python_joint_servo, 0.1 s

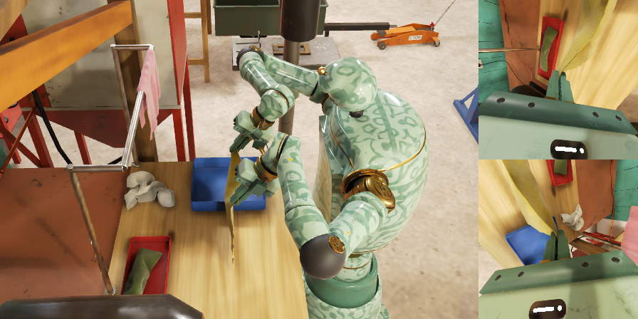R joints 117 12 -78 118 129 -132 61, 409 1 323, 57 0 -82, 82 0 57, 2. L joints 129 57 -88 139 124 -110 27, 406 206 322, 57 0 -82, -82 0 -57, 2. Torso joints 330. Base. Camera 403 1072 1235, 0 -75 -66, -100 1 0
right.servo_j([2.033, 0.211, -1.359, 2.054, 2.243, -2.301, 1.068])
right.gripper.move(0.002)
left.servo_j([2.249, 0.993, -1.544, 2.423, 2.158, -1.921, 0.477])
left.gripper.move(0.002)
torso.move(0.330)
base.move(0.000, 0.000, 0.000)

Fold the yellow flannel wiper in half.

right.servo_j([1.995, 0.210, -1.358, 2.055, 2.237, -2.307, 1.071])
right.gripper.move(0.000)
left.servo_j([2.223, 0.992, -1.557, 2.417, 2.154, -1.911, 0.468])
left.gripper.move(0.000)
